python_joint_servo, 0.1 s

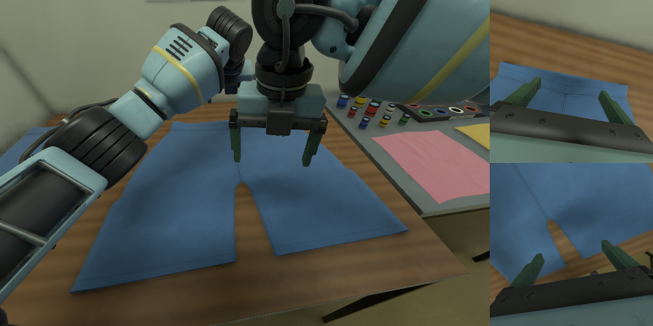R joints 138 12 -81 91 -77 101 -102, 484 -1 150, 0 0 -100, 5 -100 0, 110. L joints 118 5 -53 49 35 -93 47, 768 133 112, 48 14 -87, 28 -96 0, 110. Torso joints 277. Base. Head 8 45. Camera 233 11 379, 70 10 -71, 14 -99 0
right.servo_j([2.415, 0.211, -1.422, 1.582, -1.338, 1.761, -1.780])
right.gripper.move(0.110)
left.servo_j([2.066, 0.079, -0.917, 0.859, 0.617, -1.615, 0.824])
left.gripper.move(0.110)
torso.move(0.277)
base.move(0.000, 0.000, 0.000)
head.move(0.140, 0.786)

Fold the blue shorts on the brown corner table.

right.servo_j([2.383, 0.213, -1.427, 1.679, -1.355, 1.731, -1.771])
left.servo_j([2.052, 0.082, -0.919, 0.862, 0.610, -1.607, 0.833])
